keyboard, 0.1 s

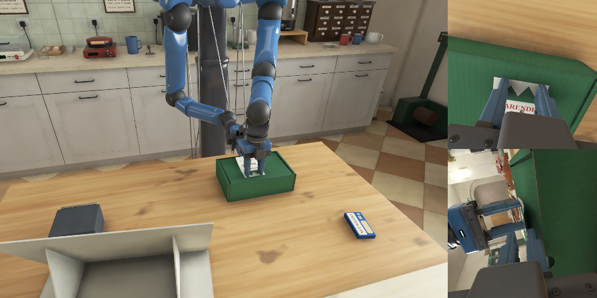R 88 585 920, 27 19 -94, -5 98 19, 15. L 115 593 820, 0 100 -1, -96 0 -26, 40. Base. Camera 683, 1 52 85, 100 -2 0

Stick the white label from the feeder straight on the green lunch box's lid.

R> a3 r2 w10
